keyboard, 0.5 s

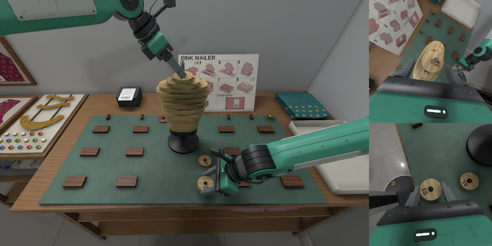R 72 538 258, -57 81 11, 18 -1 98, 55. L -23 232 487, 55 83 13, 31 -6 -95, 80. Base. Head 0 44. Camera 1397, 0 70 72, 100 0 0

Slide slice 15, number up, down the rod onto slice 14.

R> a2 r104 w36 x10 L> a94 f12 w48 k4 e10
